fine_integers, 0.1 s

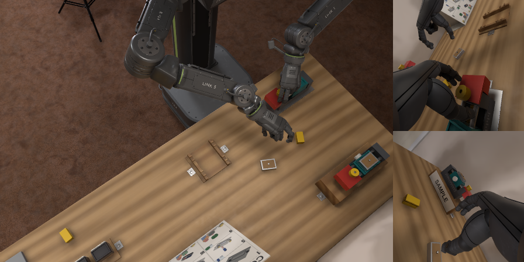R 608 -205 925, 36 0 -93, 80 51 32, 62, tips 12 2 105, 20 76 105, 5 76 105, -9 34 55, -18 32 50. L 487 -68 893, 3 -4 -100, -73 68 -5, 55, tips 13 -5 105, 20 -74 105, 5 -73 106, -8 -34 52, -18 -33 47. Base. Camera 789 -659 1955, -31 23 -92, 59 80 0
60754,-20451,92536,13923,24376,2660,6173,1197,197,10454,2021,7618,10545,548,7642,10519,-853,3415,5500,-1777,3230,4971,48700,-6768,89258,-12467,28689,-710,5528,1295,-543,10504,1965,-7362,10537,509,-7301,10552,-803,-3426,5152,-1822,-3336,4697,0,0,0

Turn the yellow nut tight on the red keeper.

60743,-20446,92557,13918,24370,2661,6213,1201,197,10453,2023,7600,10546,548,7625,10518,-859,3407,5509,-1744,3236,4974,48126,-6574,88512,-13583,27275,-2510,5673,1296,-442,10510,1954,-7386,10522,506,-7362,10554,-807,-3438,5290,-1736,-3259,4893,-4,-13,4
